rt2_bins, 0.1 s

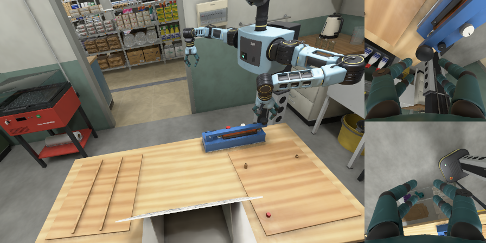R 363 -339 270, 0 0 -100, -87 50 0, 30, tips 19 -23 131, 19 23 131, -19 24 131, -19 -24 131. L 237 324 166, -31 -17 -93, 51 -86 -2, 49, tips 19 33 131, 19 -32 131, -19 -32 131, -19 32 131. Base. Camera 851 947 770, -20 -78 -60, -93 35 -14

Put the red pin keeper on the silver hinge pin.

0 128 128 128 128 128 128 187 128 128 128 128 128 128 128 128 128 128 128 128 128 128 130 128 128 128 143 128 128 128 128 128 128 128 128 128 128 128 128 128 128 128
